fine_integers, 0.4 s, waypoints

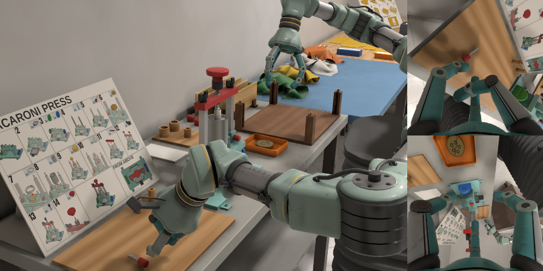R 457 -197 229, 6 44 -90, -69 67 28, 77, tips 0 -47 147, 40 23 146, -40 23 146. L 517 445 70, 55 -16 -82, 79 -22 57, 31, tips 0 -28 102, 18 -11 146, -18 -10 147. Base. Camera 102 1189 620, 36 -86 -37, -92 -39 0
45705,-19664,22934,-10524,26638,5811,7698,0,-4666,14661,4012,2297,14646,-4030,2336,14638,51658,44522,7037,20825,15756,4949,3081,0,-2842,10241,1816,-1080,14636,-1794,-1028,14662,0,0,0

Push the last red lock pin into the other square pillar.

45708,-19654,22933,-10522,26631,5832,7755,0,-4657,14669,4057,2358,14618,-4046,2370,14607,52001,46524,6334,20858,15668,5001,3112,0,-2851,10161,1835,-1102,14697,-1850,-1073,14681,-11,-5,2
